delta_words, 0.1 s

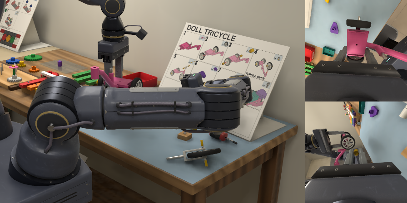R 46 496 1328, -89 26 37, 26 96 -5, 16. L -101 465 1394, 1 100 0, -38 0 -92, 55. Base. Camera 618, 1 36 93, 100 -3 0

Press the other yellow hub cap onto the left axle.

R left 27 up 11 away 18 tipaway 4 tipleft 11 close 9 L right 0 tipaway 0 close 12
